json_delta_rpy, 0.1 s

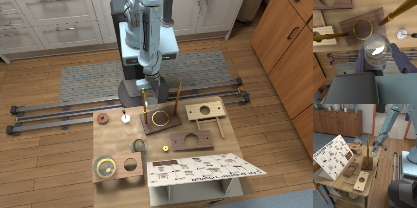R 470 31 901, 38 6 -92, 11 -99 -2, 52. Base. Camera 1001 -48 1742, -49 8 -87, 15 99 0

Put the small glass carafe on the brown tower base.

{"arm": {"position": {"x": 9.5, "y": 11.7, "z": -10.4}, "rotation": {"roll": -0.1, "pitch": -0.2, "yaw": 3.1}, "grip": 0.58}}
